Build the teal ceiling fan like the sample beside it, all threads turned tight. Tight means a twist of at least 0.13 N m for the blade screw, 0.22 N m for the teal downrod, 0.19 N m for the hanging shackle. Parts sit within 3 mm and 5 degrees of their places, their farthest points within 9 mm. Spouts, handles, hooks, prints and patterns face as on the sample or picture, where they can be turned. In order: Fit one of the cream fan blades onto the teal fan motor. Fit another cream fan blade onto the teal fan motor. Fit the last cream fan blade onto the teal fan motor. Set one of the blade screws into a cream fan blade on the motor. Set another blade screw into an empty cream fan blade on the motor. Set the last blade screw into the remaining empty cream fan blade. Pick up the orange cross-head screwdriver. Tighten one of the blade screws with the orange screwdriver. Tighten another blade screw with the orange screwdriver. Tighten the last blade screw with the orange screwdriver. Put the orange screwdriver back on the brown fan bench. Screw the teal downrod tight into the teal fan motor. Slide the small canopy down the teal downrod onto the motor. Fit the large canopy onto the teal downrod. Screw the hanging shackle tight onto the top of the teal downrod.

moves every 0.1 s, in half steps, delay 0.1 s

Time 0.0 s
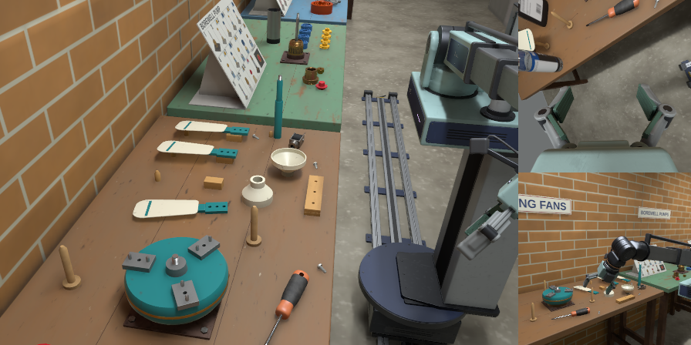C533 R580620383444583495548538579096e617577410

hold
R497502506
R492504515
R480508534504498500500
R465512556506496503500
R451516579508494503500
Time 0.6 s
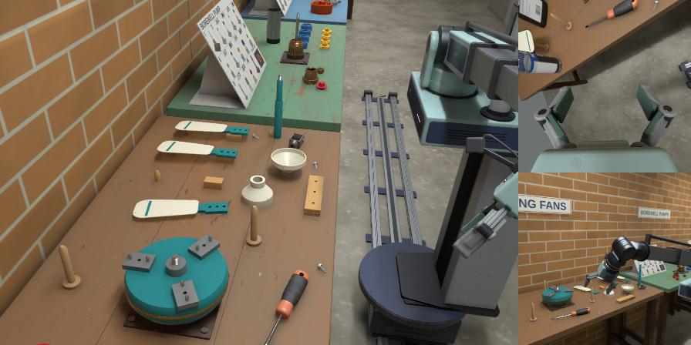C533 R579620385444583495548538579096e616578412

R438518600510494503500
R433518611510494503500
R430516615510492503500
R430514617510492503500
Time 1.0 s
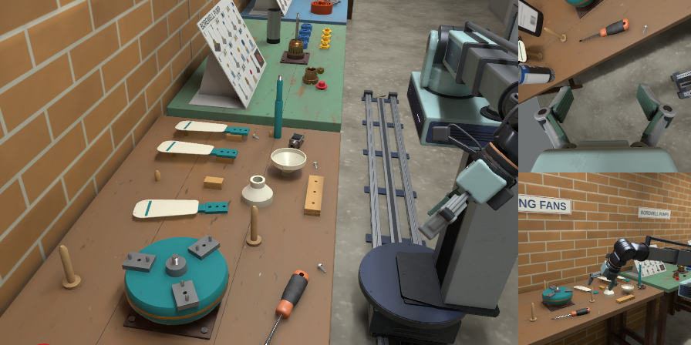C533 R570623400443582497545534583096e608581426

R428512617510494503500
R428508617508494503500
R428506617507494505500
R428504617509494505500
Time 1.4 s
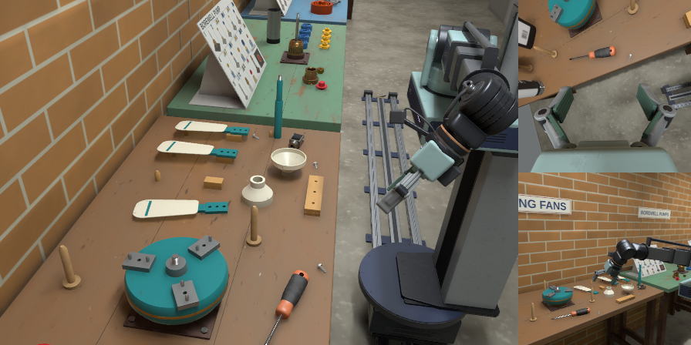C533 R558625420441581499540531586096e599583444

R430504617509494505500
R430502617510494503500
R430502617510494503500
R428500617510494503500
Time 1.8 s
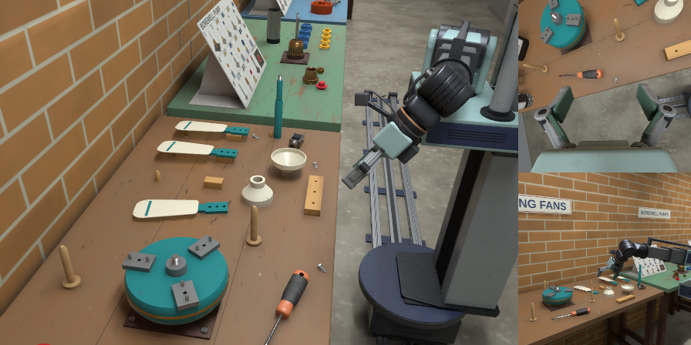C533 R545626440440580500536527589096e590585462

R428500617510494503500
R428500617510494503500
R428500619509494505500
R428500617509494505500
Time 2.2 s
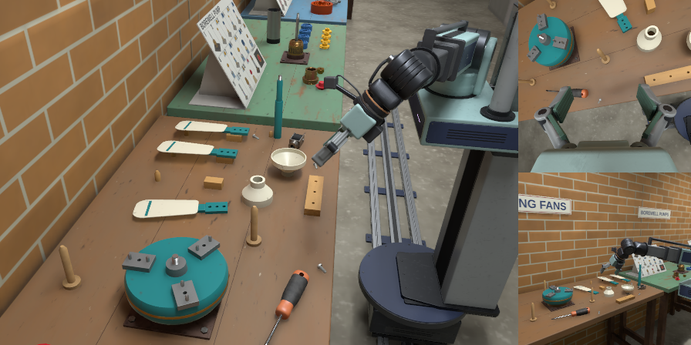C533 R533626460438579502532522592096e581586480

R430500617509494505500
R430500617510494503500
R430502617508494503500
R428504617510494503500
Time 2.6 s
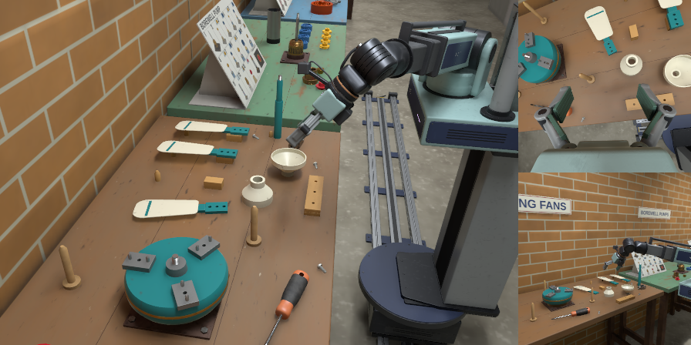C533 R521626480436577504528518594096e572587497

R428506617509494505500
R430510617509494505500
R430512617510494503500
R430518617510494503500
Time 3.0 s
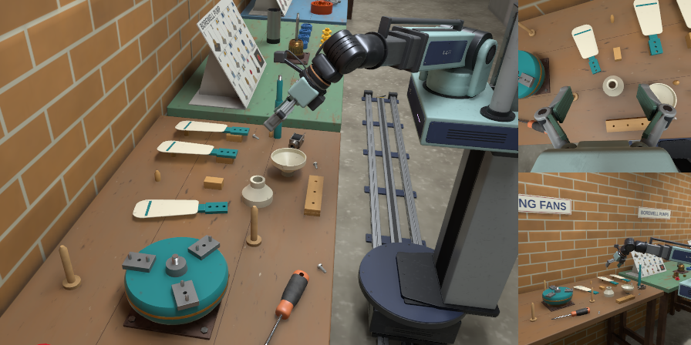C533 R508627500435576505524514596096e564589513

R430522615510494503500
R435528607507494505500
R443530594507496505500
R455530573506496503500
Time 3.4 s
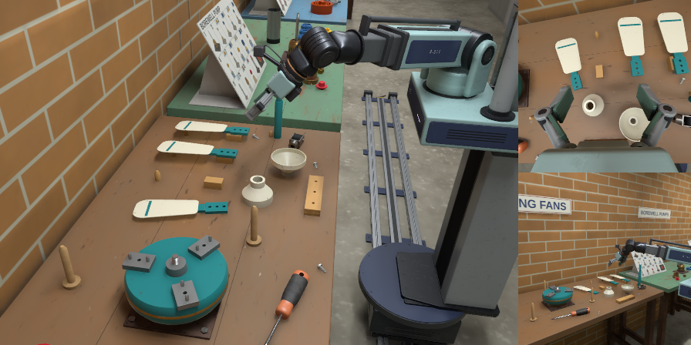C533 R496631520433574507520509598096e555592529

R470522551
R482514530504498500500
R492506515
hold
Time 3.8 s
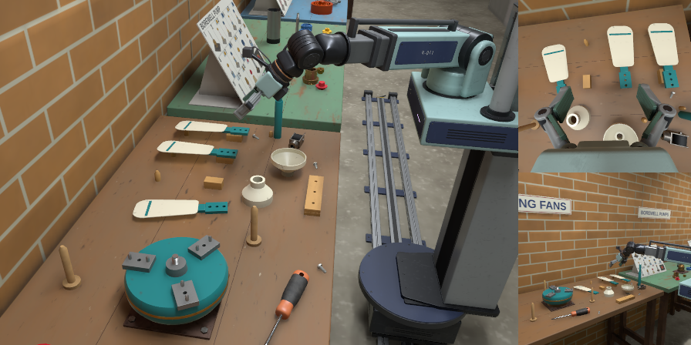C533 R490635530432573507518507598096e551596538

hold
R500500500
R498508504
R494516513
R488522531502498502500
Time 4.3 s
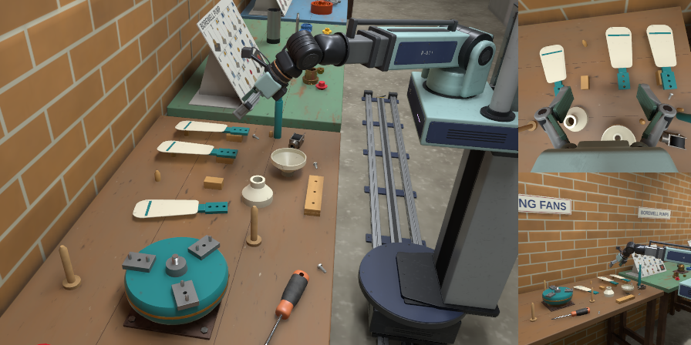C533 R490635531432573508518506598096e550597538

R484524549504498502500
R483528556506496503500
R482538554506496503500
R479562542506496503500
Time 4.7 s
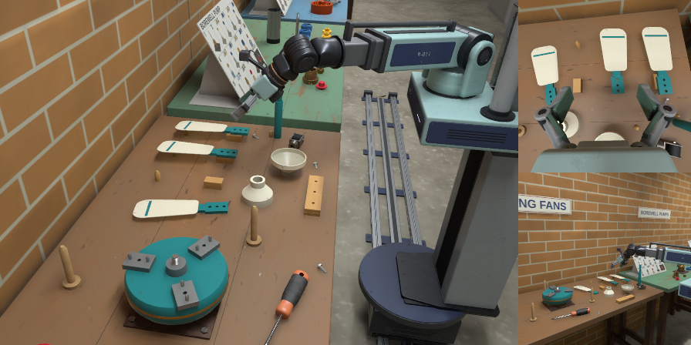C533 R487640538431572508517505598096e549600543

R476588529506496501500
R478598520506496501500
R481594512
R485572506
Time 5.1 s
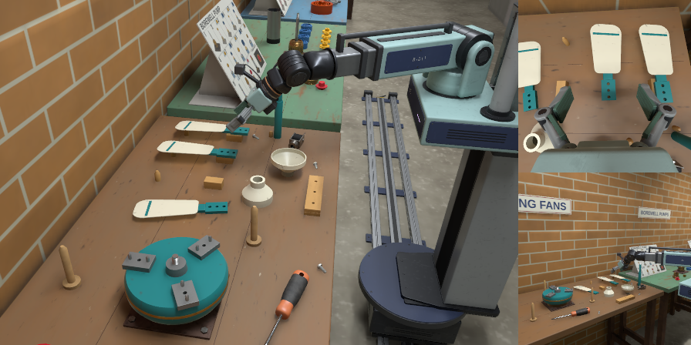C533 R483652544430571509514501599096e546611548

R490550503502500500500
R494528501
hold
hold
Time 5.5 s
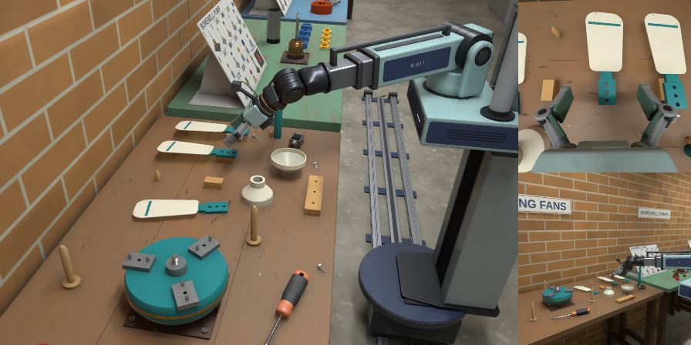C533 R481663545430571509514500599096e544620548

hold
hold
R498510502500500500466
R496522504
R487542505
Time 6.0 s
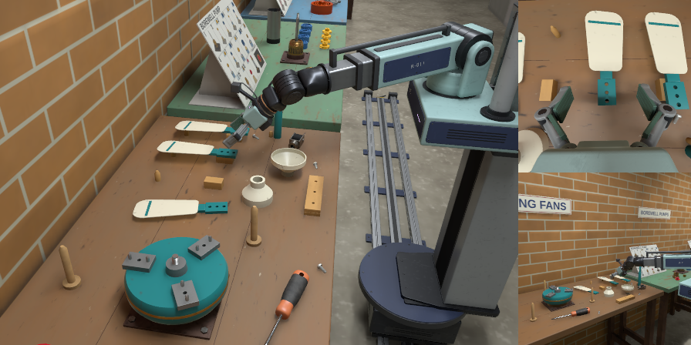C533 R481663545430571510514500599096e544620548

R483552506502500500500
R481552504
R486540502
R492522501
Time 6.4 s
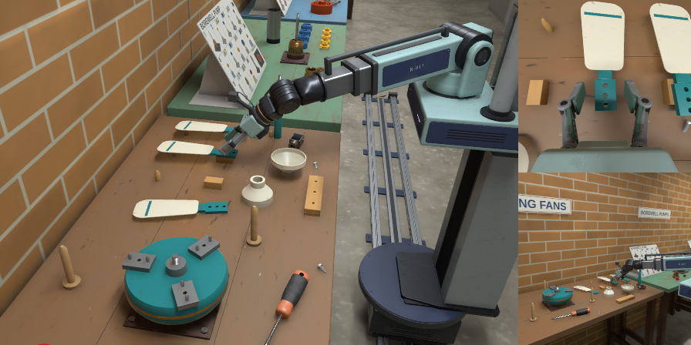C533 R479671546430571510514499599062e542627549

hold
hold
R500500500
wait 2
R500500500500500500460
R500500500500500500460
R500500500500500500460
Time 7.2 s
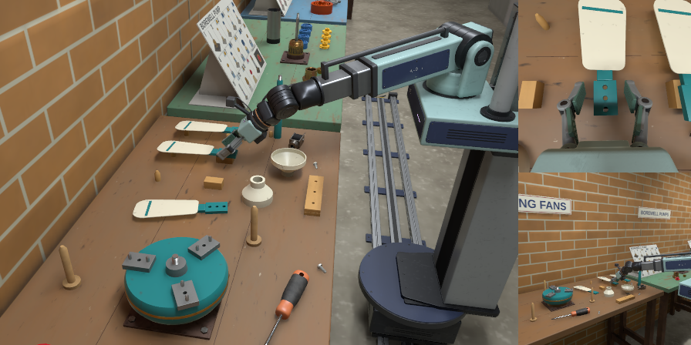C533 R478674546430571510514499599062e541629549

R500500500500500500460
R500500500500500500460
hold
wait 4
R500488500
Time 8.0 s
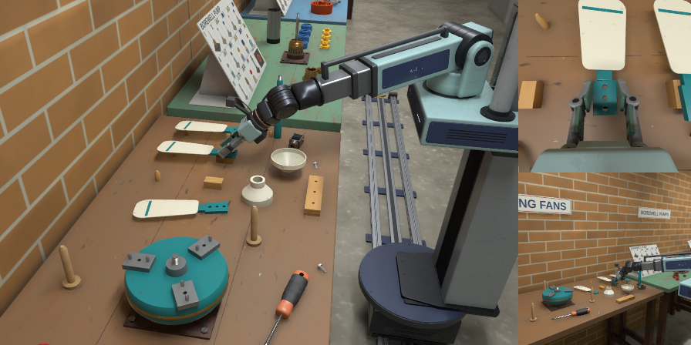C533 R478674546430571510514499599037e541629549

R500474498
R497448488
R493426473
R486412446
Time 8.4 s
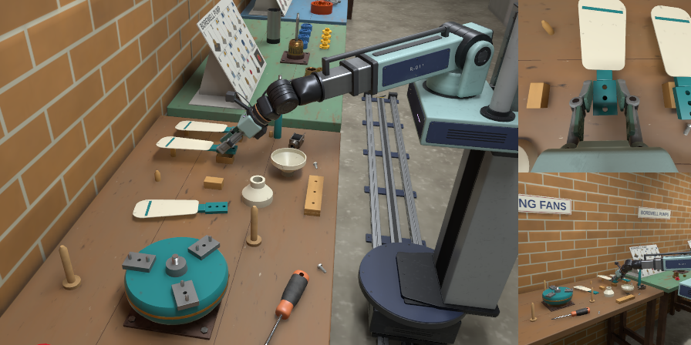C533 R477668545430571510514499599037e541626548

R479410421
R471420398
R469432384
R468444376
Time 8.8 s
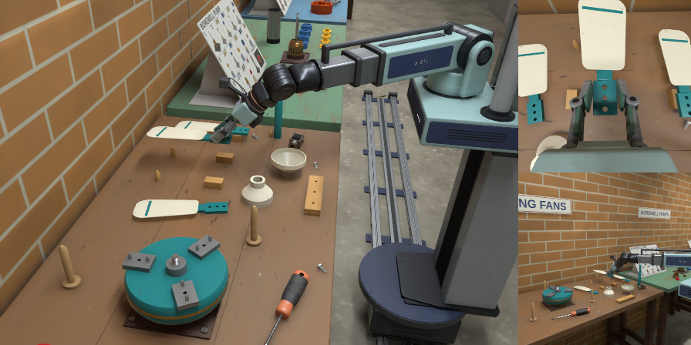C533 R474654531430571510514499599037e537614538

R467454371
R465460369498502500500
R465468369
R465472367
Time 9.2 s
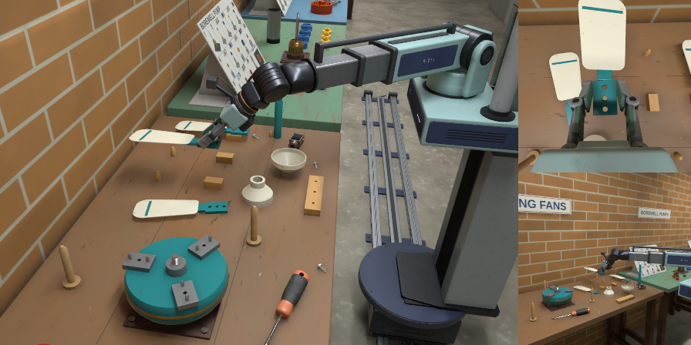C533 R468646509430571511514499599037e530607519

R467476367
R465478365
R465482365
R465484365
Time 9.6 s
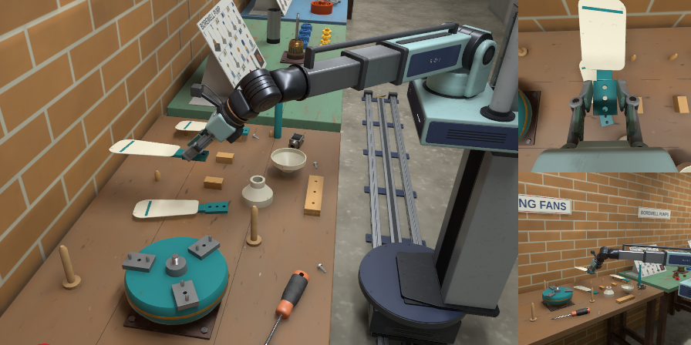C533 R462642486430571511515500599037e523603498

R465488367
R468490378
R472492392
R479494417
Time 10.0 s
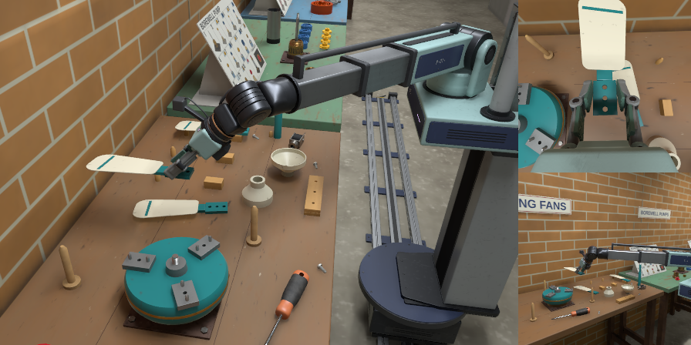C533 R456640464430571511515500599037e516601477

R486496444
R493498471
hold
hold
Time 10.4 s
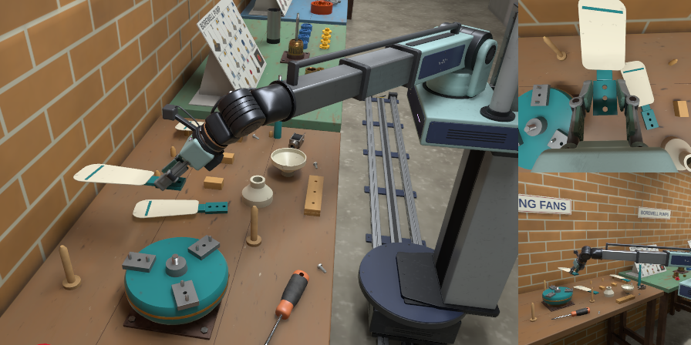C533 R454639455430571511515500599037e512600466

hold
R497502492
R494502479
R489504456
R483504436
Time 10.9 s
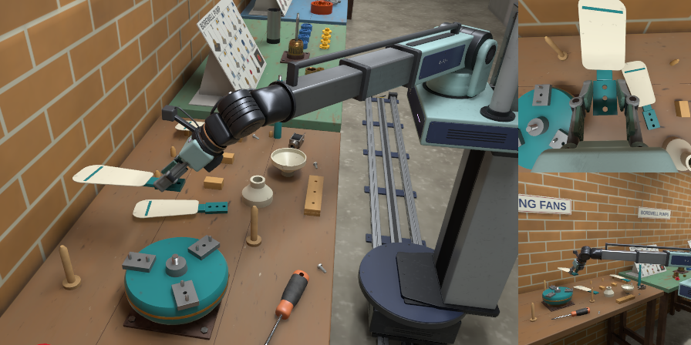C533 R454639453430571510515500599037e512600464

R476502413500502500500
R470498394
R467496381
R468496379
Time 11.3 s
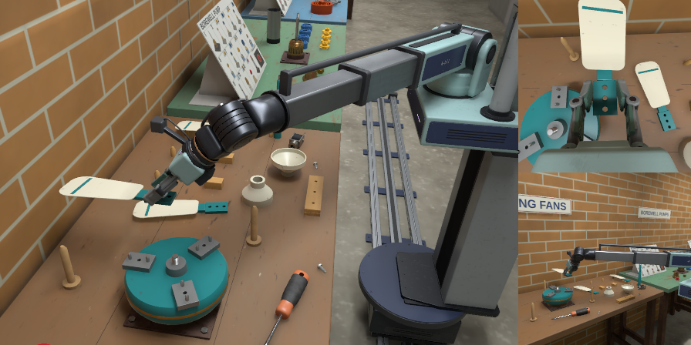C533 R450640440430571511515500599037e507600451

R470508390
R475522402
R482542429
R489554456
